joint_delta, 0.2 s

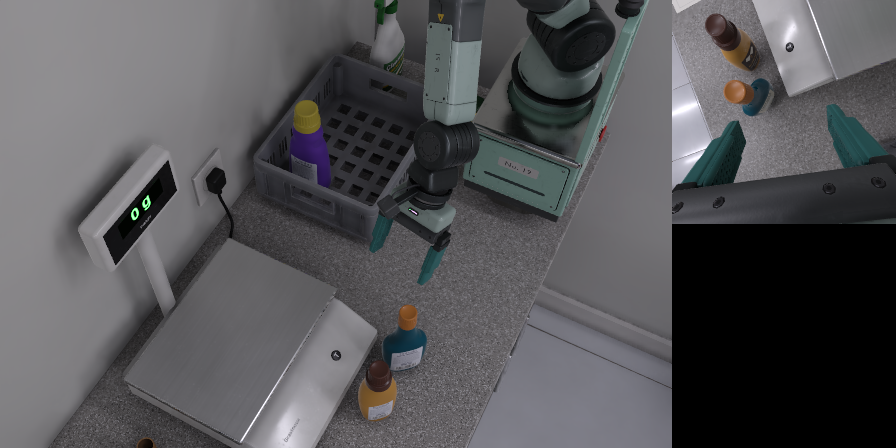R joints -46 33 42 125 -81 21 -105, 85 437 223, 8 40 -91, 98 -19 0, 86. Camera -171 1100 1334, 28 -50 -82, -88 -48 -1

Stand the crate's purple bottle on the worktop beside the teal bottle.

R566453498541531479487500
